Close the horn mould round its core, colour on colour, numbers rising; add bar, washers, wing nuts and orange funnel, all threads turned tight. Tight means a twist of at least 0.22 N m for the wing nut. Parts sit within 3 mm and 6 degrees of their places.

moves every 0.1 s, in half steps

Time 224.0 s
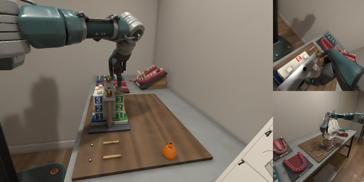C520 R484543391501600500455501590055t515500624i513599624m506543574r490540566l478539560e441501313

R472500482i502491502
R467500491i502492502
R465500503e487496490
R469500516i502499501e495496495
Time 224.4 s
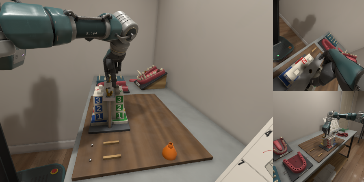C520 R478543388501600500456501590050t515500624i514588626m506543574r490540566l478539560e438501309

R476500525e503496505
R487500530i502504499
R497500532i501506499
R508500529i500508499
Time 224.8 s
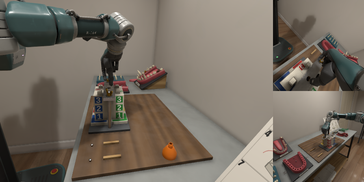C520 R476543393501600500455501590049t515500624i517586626m506543574r490540566l478539560e439500311

R517500523i499510499
R524500514i498508498
R523500506i498507498
Ri497504499
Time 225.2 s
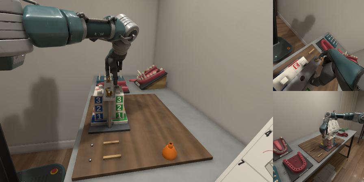C520 R480544397501600500455501589054t515500624i517596625m506543574r490540566l478539560e443501315

Ri497501500
Ri497498500
Ri498496500
Ri498496501
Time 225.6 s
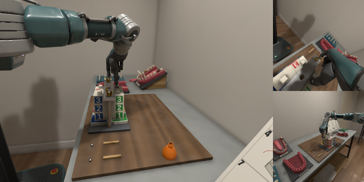C520 R480544397501600500455501589055t515500624i515598624m506543574r490540566l478539560e443501315

Ri499495501
R498496502t500503500
R495490505500504500500t500506496i500498500
R490484513500510500500t500511489
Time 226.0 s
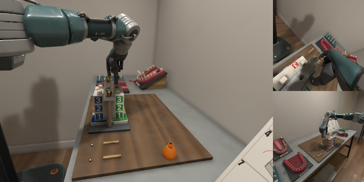C520 R480543397501600500456501590051t515504624i514595625m506543574r490540566l478539560e443500315

R480490523500520500500t501512483i501499500
R471500534500528500500t501509486
R471504530500526500500t501510492
R480504523500518500500t500507499i500497501
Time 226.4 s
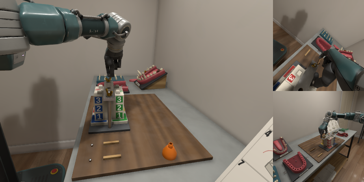C520 R476542403501600500472501596036t517518607i515594625m506543574r490540566l478539560e441500313

R490502513t500501500i500490501r500500499l500500499
R495500505502502500500t500499500i500496500r500499500l501500500
Rt500502499i500494491r500500501
Ri500492482r500500501
